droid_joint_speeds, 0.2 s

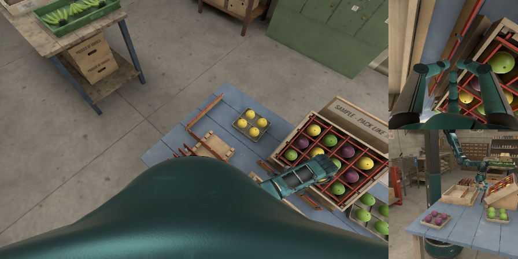R joints 68 25 70 -6 -112 -22, 261 -421 80, 25 -27 -93, 62 -69 37, 17, tips 0 -17 153, 15 8 152, -14 8 152. Torso joints 842. Base. Camera 94 -1 868, 47 -1 -88, -1 -100 0

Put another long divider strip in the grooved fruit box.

[-0.06, 0.13, -0.30, -0.11, 0.06, -0.13, 0.89, 0.000, 0.000, 0.000, 0.000, 0.000, 0.000, 0.000, 0.000, 0.000, 0.000, 0.000, 0.000, 0.00]
